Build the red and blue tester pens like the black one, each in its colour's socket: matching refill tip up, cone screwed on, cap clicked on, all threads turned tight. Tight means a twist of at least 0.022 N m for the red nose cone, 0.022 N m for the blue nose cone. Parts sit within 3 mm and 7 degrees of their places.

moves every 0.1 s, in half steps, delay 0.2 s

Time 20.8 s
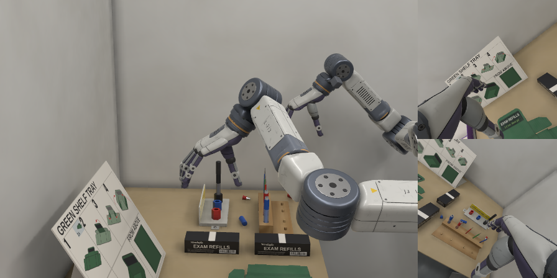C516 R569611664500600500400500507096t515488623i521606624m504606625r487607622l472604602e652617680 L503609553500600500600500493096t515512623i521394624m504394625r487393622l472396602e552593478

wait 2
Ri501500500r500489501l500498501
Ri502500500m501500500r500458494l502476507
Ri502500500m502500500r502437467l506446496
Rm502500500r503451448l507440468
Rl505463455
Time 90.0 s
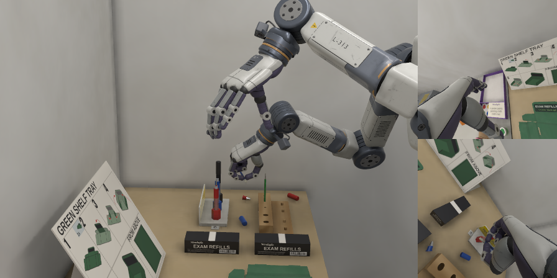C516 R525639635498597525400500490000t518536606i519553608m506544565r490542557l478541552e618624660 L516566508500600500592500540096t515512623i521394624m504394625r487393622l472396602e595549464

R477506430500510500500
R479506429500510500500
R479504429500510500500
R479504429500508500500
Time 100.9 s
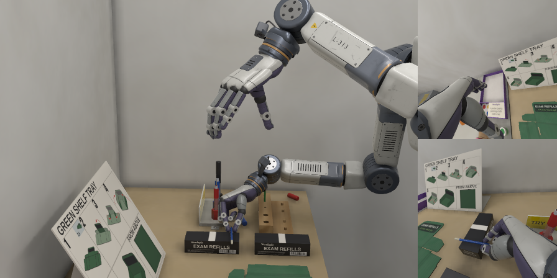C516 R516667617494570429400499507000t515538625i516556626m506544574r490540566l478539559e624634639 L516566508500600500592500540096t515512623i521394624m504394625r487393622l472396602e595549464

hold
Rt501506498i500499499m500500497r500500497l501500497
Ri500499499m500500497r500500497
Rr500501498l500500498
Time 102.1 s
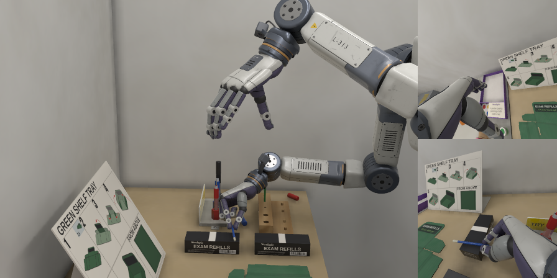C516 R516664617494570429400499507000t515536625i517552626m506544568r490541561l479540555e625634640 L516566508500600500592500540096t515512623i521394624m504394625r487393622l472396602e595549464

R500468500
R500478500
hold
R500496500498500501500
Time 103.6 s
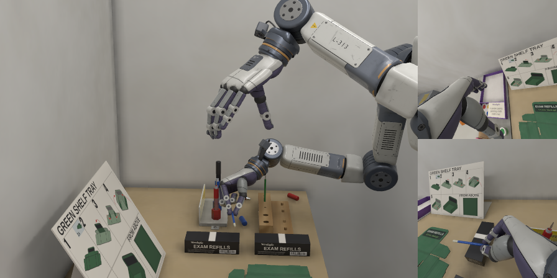C516 R516654617494571430400498507000t515536625i517552626m506544568r490541561l479540555e624633643 L516566508500600500592500540096t515512623i521394624m504394625r487393622l472396602e595549464

R475426530545502495500
R463452545559500494500
R454482557568502493500
R455506559568502493500t502507498i500500499
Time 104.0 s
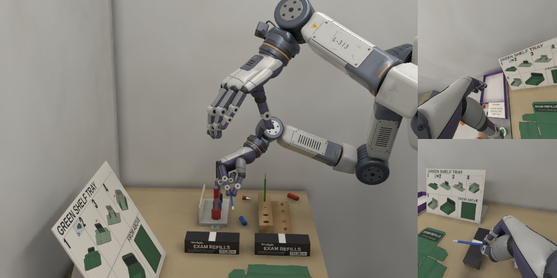C516 R514640620495582443400499508000t515536625i517552626m506544568r490541561l479540555e618630650 L516566508500600500592500540096t515512623i521394624m504394625r487393622l472396602e595549464

R464538547560502496500
R475564532549500495500
R488576513533500497500
R495568504521500499500
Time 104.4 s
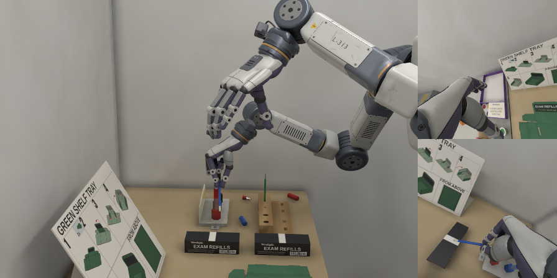C516 R506640632498598482400500509000t516536625i516552626m506544568r490541561l479540555e606623659 L516566508500600500592500540096t515512623i521394624m504394625r487393622l472396602e595549464

R499552498511500500500
R502534499506500500500
R500516500
hold
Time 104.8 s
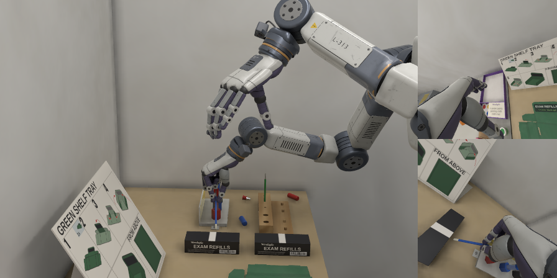C516 R505653634500600499400500509000t516536625i516552626m506544568r490541561l479540555e606624658 L516566508500600500592500540096t515512623i521394624m504394625r487393622l472396602e595549464

hold
hold
R499500492
R498500484
R498496477
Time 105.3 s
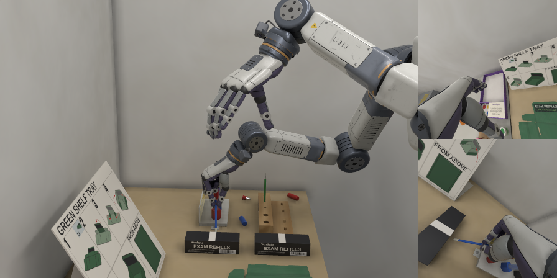C516 R505655634500600500400500509000t516536625i516552626m506544568r490541561l479540555e606624657 L516566508500600500592500540096t515512623i521394624m504394625r487393622l472396602e595549464

R497490473
R497486473
R499484473
R499484475
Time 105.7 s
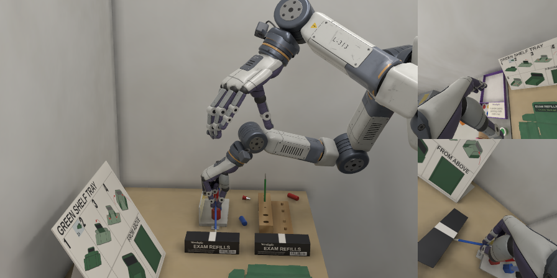C516 R504654631500600500400500509000t516536625i516552626m506544568r490541561l479540555e605625656 L516566508500600500592500540096t515512623i521394624m504394625r487393622l472396602e595549464

R497484473
R496484472
R496486472
R498490475
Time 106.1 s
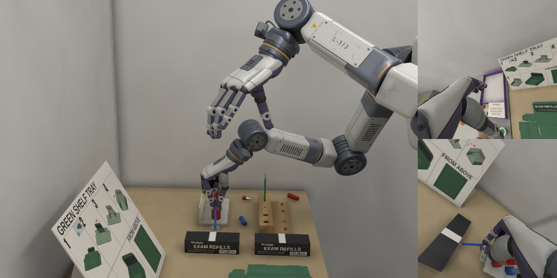C516 R504651626500600500400500509000t516536625i516552626m506544568r490541561l479540555e603626654 L516566508500600500592500540096t515512623i521394624m504394625r487393622l472396602e595549464

R499494479
R500496487t500507498i500500499
R500498494
hold
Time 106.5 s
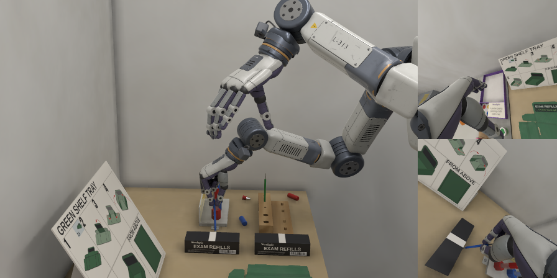C516 R504649621500600500400500509000t516536625i516552626m506544568r490541561l479540555e600626651 L516566508500600500592500540096t515512623i521394624m504394625r487393622l472396602e595549464

hold
hold
hold
hold
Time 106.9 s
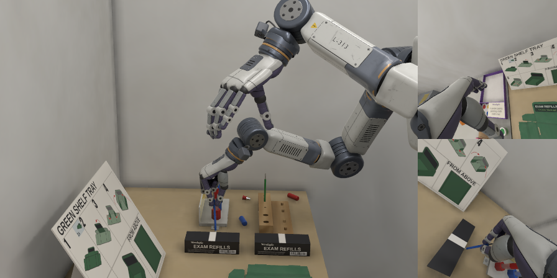C516 R504649620500600500400500509000t515537625i516552626m506544568r490541561l479540555e600626651 L516566508500600500592500540096t515512623i521394624m504394625r487393622l472396602e595549464

R500500494
R499498490
R498498482
R497496480
R498498475
R498496477
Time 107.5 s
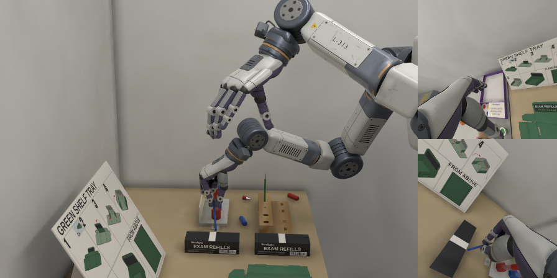C516 R503649618500600500400500509000t515537625i516552626m506544568r490541561l479540555e599627650 L516566508500600500592500540096t515512623i521394624m504394625r487393622l472396602e595549464

R498498475
R498498475
R498500475
R498500477
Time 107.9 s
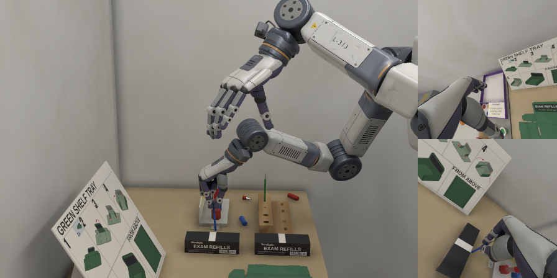C516 R503648614500600500400500509000t515537625i516552626m506544568r490541561l479540555e597627648 L516566508500600500592500540096t515512623i521394624m504394625r487393622l472396602e595549464

R498500482t500508499i501496499
R499500490r500500499
R500496500
R501490510
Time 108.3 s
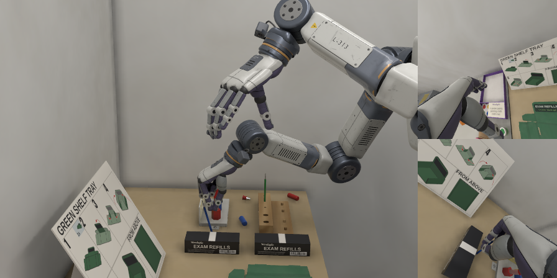C516 R502648610500600500400500509000t515540624i517551625m506544568r490541561l479540555e596628645 L516566508500600500592500540096t515512623i521394624m504394625r487393622l472396602e595549464

R503484520i500495498
R502482525i500494498
R504480528i501494498
R503480527
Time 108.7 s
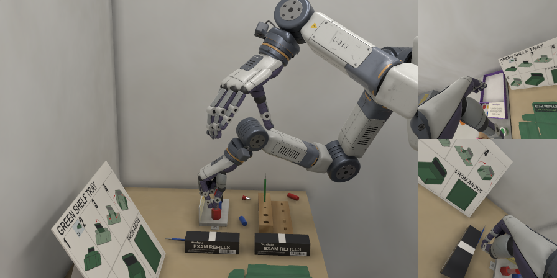C516 R503646612500600500400500509000t515541625i516552626m506544568r490541560l479540555e596628646 L516566508500600500592500540096t515512623i521394624m504394625r487393622l472396602e595549464

R502482523i501494498
R500486517i501495498
R501492510t500504498
hold
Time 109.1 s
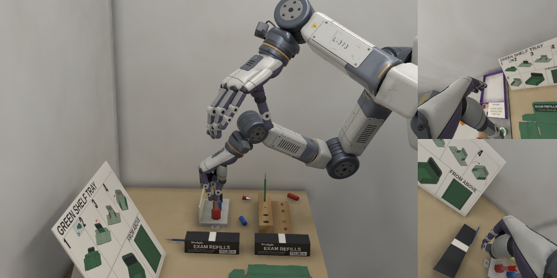C516 R503643616500600500400500509000t515541625i517552626m506544568r490541560l479540555e596626649 L516566508500600500592500540096t515512623i521394624m504394625r487393622l472396602e595549464

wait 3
Ri501496499
hold
Rt500503499
hold
hold
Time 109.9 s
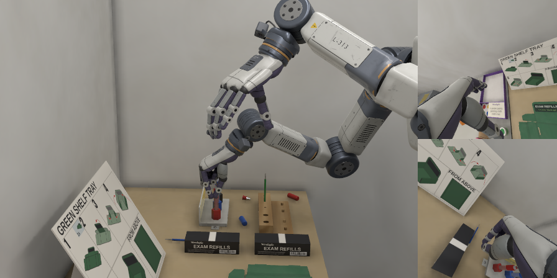C516 R503642617500600500400500509000t515541624i517553626m506544568r490541560l479540555e596626650 L516566508500600500592500540096t515512623i521394624m504394625r487393622l472396602e595549464

R500492500
R500482500
R498466501
R500458500
R500460500
R500470500
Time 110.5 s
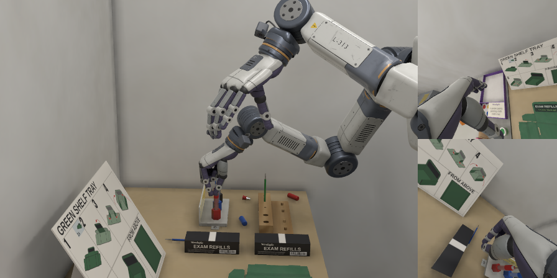C516 R503639617500600500400500509000t515541624i517553626m506544568r490541560l479540555e595625650 L516566508500600500592500540096t515512623i521394624m504394625r487393622l472396602e595549464

hold
R500494500
hold
hold
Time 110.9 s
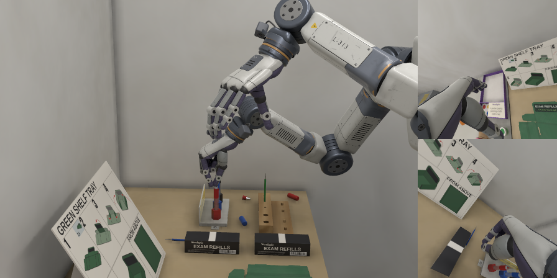C516 R503633617500600500400500509000t515541624i517553626m506544568r490541560l479540555e592624650 L516566508500600500592500540096t515512623i521394624m504394625r487393622l472396602e595549464

Rt500501499i500499500
Rt499489502i498514503m500500501
Rt499470503i497534502m500500503r500500502
Rt500457501i498544498m500500505l500500502
Rt501458497i500539495m500500505r499501503
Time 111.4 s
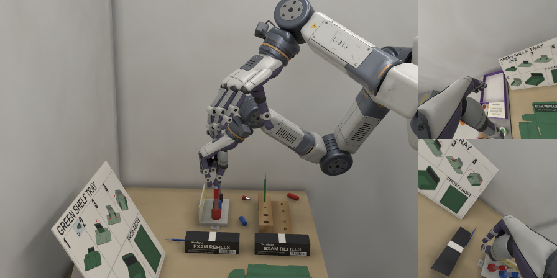C516 R503633617500600500400500509002t514535625i516560628m506544569r490541561l479540555e592624650 L516566508500600500592500540096t515512623i521394624m504394625r487393622l472396602e595549464

Rt501473496m500500502r499500502
Rm500500501r500500502l500500502
Ri500505498m500500501
Rr500500502l500499501
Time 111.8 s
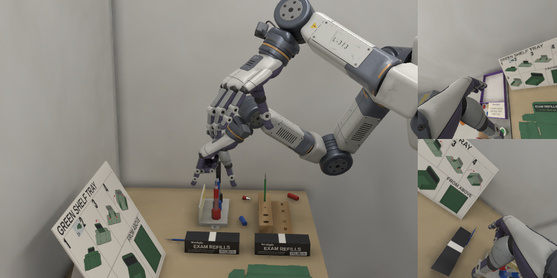C516 R503633617500600500400500509069t515489624i516603625m506544574r490541564l479540557e592624650 L516566508500600500592500540096t515512623i521394624m504394625r487393622l472396602e595549464

Rr500499501
Rr500499501l500499501
Rt500503501i500501500
R496502501500496500500
R492508501500490500500t500505501i500498500l501500500
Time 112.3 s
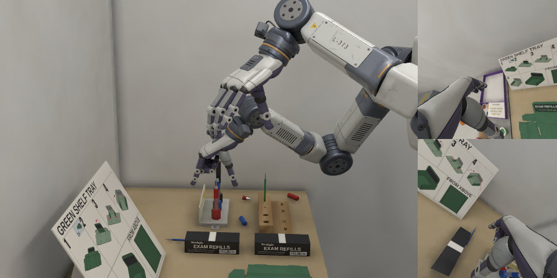C516 R503633617500600500400500509071t515487623i516602625m506543574r490540566l478539559e592624650 L516566508500600500592500540096t515512623i521394624m504394625r487393622l472396602e595549464

R484516502503478501500t500507501i500495501
R475528502503464503500t500509500i500492500
R467536503503450503500t500511499i500487495
R459544504503440503500t499511493i499488492
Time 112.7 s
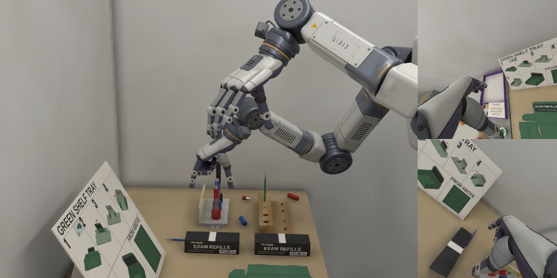C516 R501635617500600501400500500061t515495624i516599625m506543574r490540566l479539560e592623651 L516566508500600500592500540096t515512623i521394624m504394625r487393622l472396602e595549464

R455548504504432505500t499512487i500486483
R453550504504430505500t501511484i501489487
R453550504504430505500t502512489i502490492
R453550504504430505500t501513494i501490498e454472502
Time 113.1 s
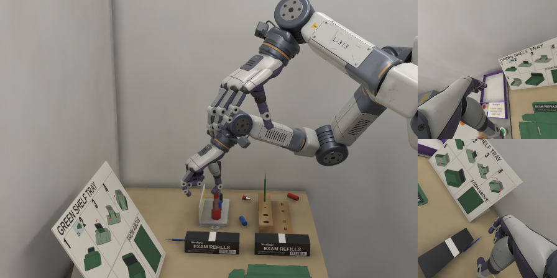C516 R494643618497600503408498462036t515511615i515579612m506543574r490540566l479539560e590619657 L516566508500600500592500540096t515512623i521394624m504394625r487393622l472396602e595549464

R453548504504432505500t501510498i502488500e446476485
R453548504504432505500t501509499i501495500e437478474
R453548506506430504500t501506500i501495500e427474462
R453550506506430504500i500497500
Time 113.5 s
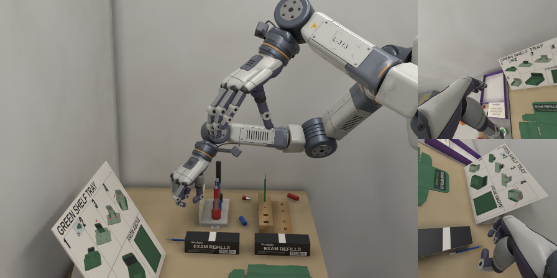C516 R485652619493600503433498426015t517525607i518566608m506543574r490540566l479539560e582613658 L516566508500600500592500540096t515512623i521394624m504394625r487393622l472396602e595549464

R457546505504436505500t500496500i500498499
R461542503503444503500t500496500i500499500
R473532503503456503500t500498500i500499500
R482520502503470503500t500503499i500497499m500500498r500500498l500500498
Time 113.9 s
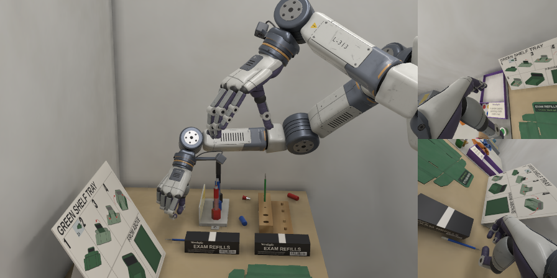C516 R476661619489599502471499404011t518527607i518563608m506543574r490540566l479539560e567608649 L516566508500600500592500540096t515512623i521394624m504394625r487393622l472396602e595549464

R492512503503484501500t500501500i499500500m500500499r500500499l500500499
Rt500501500i500499500r500500501l500500501
Rt500502499i500498499m500500499r500500499l500500499
Rt500501500i500501500m500500501r500500501l500500501
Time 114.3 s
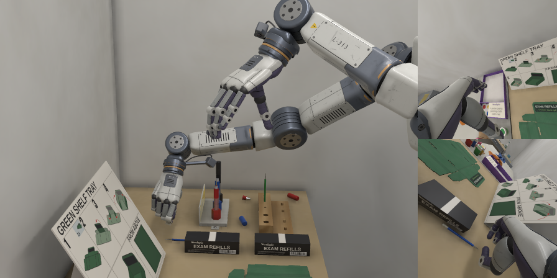C516 R473665620488599501488500401010t518528606i518562608m506543573r490540565l479539558e557601641 L516566507500600500592500540096t515512623i521394624m504394625r487393622l472396602e595549464

Rt500503499i500499499m500500499r500500499l500500499
Rt500502501i500502501m500500501r500500501l500500501
Rm500500501r500500501
hold
hold
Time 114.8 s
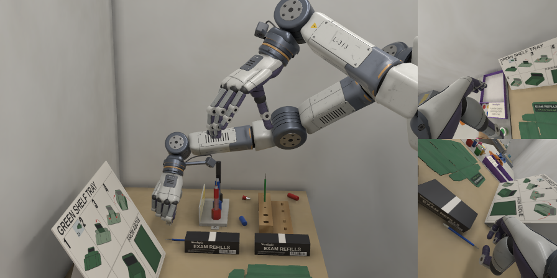C516 R473665620488599501488500401007t518531606i518562607m506543573r490540565l478539559e557601641 L516566508500600500592500540096t515512623i521394624m504394625r487393622l472396602e595549464

R502508499
R506518500
R515534499
R521546499
R521554499
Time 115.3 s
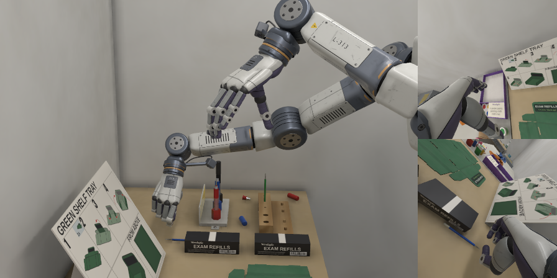C516 R473666620488599501488500401007t518531607i518563608m506543574r490540566l478539559e557601640 L516566508500600500592500540096t515512623i521394624m504394625r487393622l472396602e595549464

R516552498
R508542499
R504528499500498500500
R500514500
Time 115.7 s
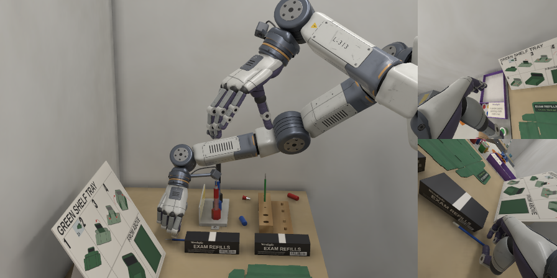C516 R477675620488599501488500401007t518531607i518563608m506543574r490540566l478539559e559605639 L516566508500600500592500540096t515512623i521394624m504394625r487393622l472396602e595549464

hold
hold
Rt500505500i500495500
hold
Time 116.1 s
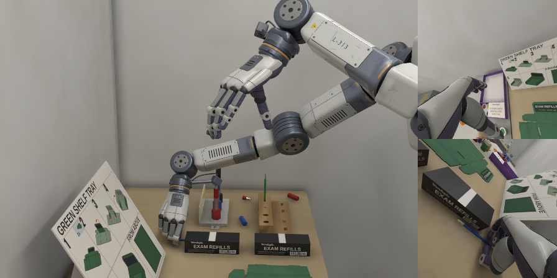C516 R477679619488599501489500401007t518531607i518563608m506543574r490540566l478539559e558604637 L516566508500600500592500540096t515512623i521394624m504394625r487393622l472396602e595549464

Ri500495500
Ri501495500
Ri501495500
Rt500501500i501495500
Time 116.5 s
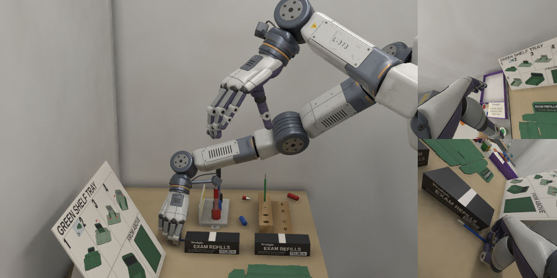C516 R477679619488599501489500401000t518536607i518558608m506543574r490540566l478539559e558604637 L516566508500600500592500540096t515512623i521394624m504394625r487393622l472396602e595549464

Rt500502500i500496500
Rt500503500
Rt500500498i500498498
R500502500t501503497i501496497m500500497r500500497l501500498
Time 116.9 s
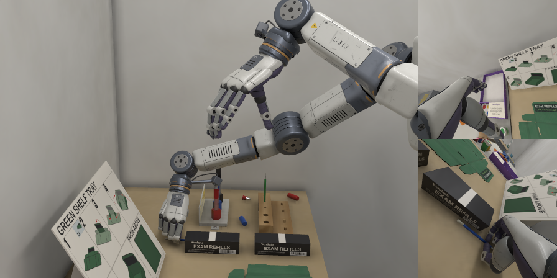C516 R477679619488599501489500401000t517537607i519553609m506543574r490540566l478539559e558604637 L516566508500600500592500540096t515512623i521394624m504394625r487393622l472396602e595549464

hold
Rt501505498i501496498m500500497r500500497l501500497
Rt500505498m500500497r500500497
Rm500500497r500500497l500500498
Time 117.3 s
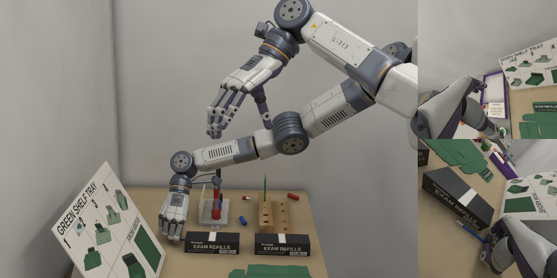C516 R477679619488599501489500401000t518536606i519553608m507543571r490540563l479539558e558604637 L516566508500600500592500540096t515512623i521394624m504394625r487393622l472396602e595549464

Rm500500497r500500497l500500498
hold
R500498500m500500497r500501498l500501498
R500494500
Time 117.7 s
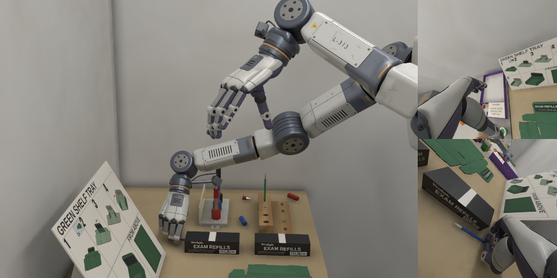C516 R477679619488599501489500401000t517537606i519553608m507543568r490540560l479539555e558604637 L516566508500600500592500540096t515512623i521394624m504394625r487393622l472396602e595549464

R500488500
R500482500t501504498m500501499r499501499l500501499
R500478500
R500478500
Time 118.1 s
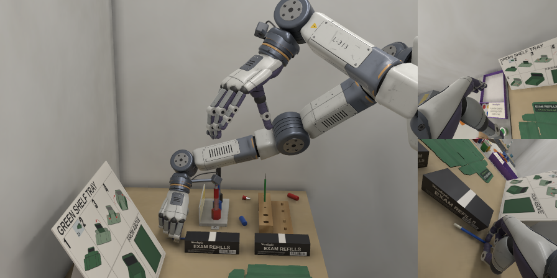C516 R477678619488599501489500401000t517537606i519553608m507544565r490541559l479540553e558604638 L516566508500600500592500540096t515512623i521394624m504394625r487393622l472396602e595549464

R500478500
R500478500
R500478500
R500480500
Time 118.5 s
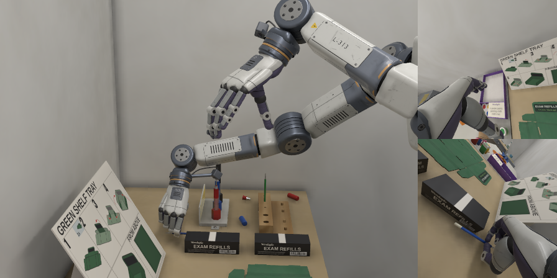C516 R477674619488599501489500401000t517537606i519553608m507544565r490542558l478541553e560605640 L516566508500600500592500540096t515512623i521394624m504394625r487393622l472396602e595549464

R500480500
R500484500
R500488500
hold
